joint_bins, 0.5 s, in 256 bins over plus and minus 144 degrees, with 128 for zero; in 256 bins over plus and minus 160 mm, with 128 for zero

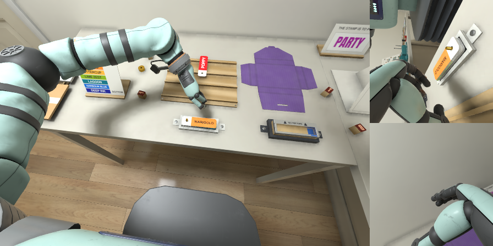R joints 87 85 -37 143 -156 93 -60, 488 -147 351, 58 70 -42, 78 -62 3, 81, tips 13 -10 103, 18 89 104, 3 90 105. L joints 83 47 -70 92 150 -77 -97, 470 5 55, 18 -51 -84, 92 39 -4, 23, tips 14 -15 91, 13 -64 92, 5 -36 62. Torso joints 165. Base. Camera 183 10 457, 43 9 -90, 13 -99 -3

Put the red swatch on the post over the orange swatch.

128 128 128 128 128 128 128 255 128 128 128 128 128 128 128 128 128 131 129 124 123 107 156 146 73 128 128 128 128 128 128 128 128 128 129 128 128 128
